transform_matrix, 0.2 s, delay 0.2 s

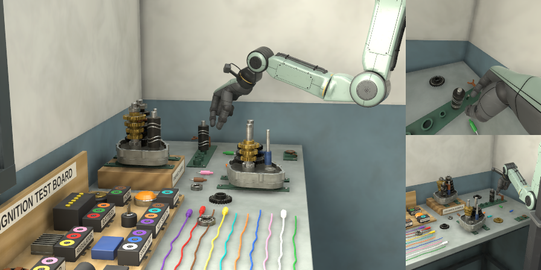R 623 77 107, 16 28 -95, 86 -51 0, 13, tips 19 34 149, 21 78 150, 8 52 90, -13 48 80. Base. Camera -426 1607 457, 57 -79 -21, -81 -59 0
matrix: 0.480 0.863 0.158 0.623 0.817 -0.505 0.278 0.077 0.320 -0.004 -0.947 0.107; gripper: 0.013; thumb: 0.019 0.034 0.149; index: 0.021 0.078 0.150; middle: 0.008 0.052 0.090; ring: -0.013 0.048 0.080
base: 0.000 0.000 0.000

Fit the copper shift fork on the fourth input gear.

matrix: 0.629 0.740 0.241 0.681 0.689 -0.673 0.269 0.031 0.361 -0.003 -0.933 0.082; thumb: 0.019 0.033 0.149; index: 0.020 0.079 0.150; middle: 0.008 0.053 0.089
